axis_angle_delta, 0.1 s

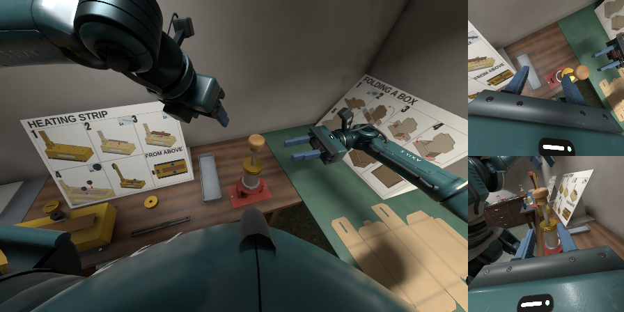R 431 -123 207, -27 96 -8, 96 27 0, 44. L 399 94 324, 54 -18 -82, -33 -94 -1, 66. Base. Head 6 48. Camera 108 8 523, 67 7 -74, 10 -99 0

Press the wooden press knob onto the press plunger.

done
